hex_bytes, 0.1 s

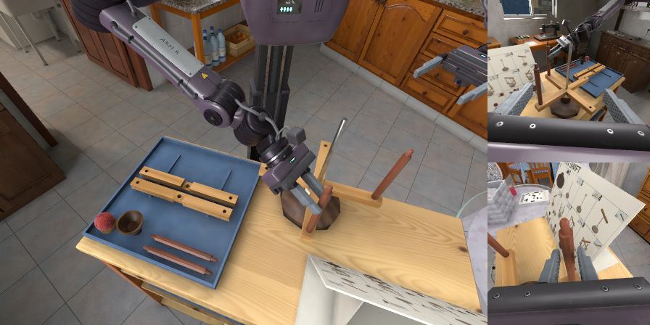R 161 445 262, 66 50 -55, -64 0 -77, 27. L 472 329 517, -87 26 -41, -43 0 90, 110. Base. Camera 690, 1 77 64, 100 -1 0

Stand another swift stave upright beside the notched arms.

800800800800800800C21800800800800800800000800800800
